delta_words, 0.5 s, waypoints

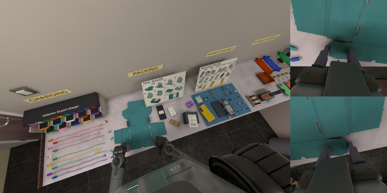R 110 979 -60, -5 100 -1, 98 5 17, 56. L -167 979 -109, 5 100 1, 98 -5 17, 56. Base. Head -20 69. Camera 1848, 0 93 36, 100 0 0

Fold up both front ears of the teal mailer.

R left 15 up 18 near 3 L right 14 up 19 away 2 B500500500
